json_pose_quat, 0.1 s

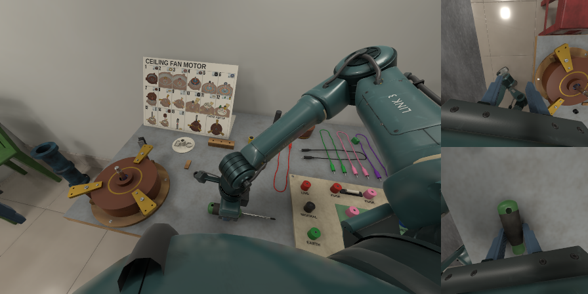R 300 -111 15, 3 6 -100, 89 -45 0, 32. L 330 330 182, 0 0 -100, 71 -70 0, 46. Base. Head -18 46. Camera 106 -25 508, 66 -22 -72, -32 -95 0
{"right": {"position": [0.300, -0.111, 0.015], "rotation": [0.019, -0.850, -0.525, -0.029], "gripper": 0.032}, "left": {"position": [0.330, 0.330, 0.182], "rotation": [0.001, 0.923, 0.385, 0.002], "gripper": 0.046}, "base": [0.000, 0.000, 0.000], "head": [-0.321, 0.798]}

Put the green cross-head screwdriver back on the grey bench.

{"right": {"rotation": [0.022, -0.850, -0.525, -0.033], "gripper": 0.046}}
